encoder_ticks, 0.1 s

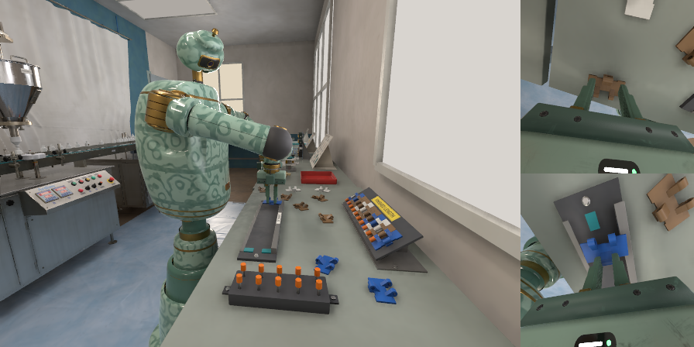R joints 80 4 -101 104 102 -98 -134, 319 51 47, -1 1 -100, 100 -6 -1, 19. L joints 85 86 -115 137 84 -80 90, 260 348 40, -1 0 -100, 17 -99 0, 42. Torso joints 363. Base. Camera 405 -893 365, -13 97 -21, 99 13 -2
2956,2093,896,3231,3204,931,524,19,3016,3030,734,3612,3005,1142,3067,42,363,0,0,2048

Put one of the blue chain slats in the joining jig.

2947,2050,889,3211,3201,927,515,11,3015,3030,734,3612,3005,1142,3067,42,363,0,0,2048
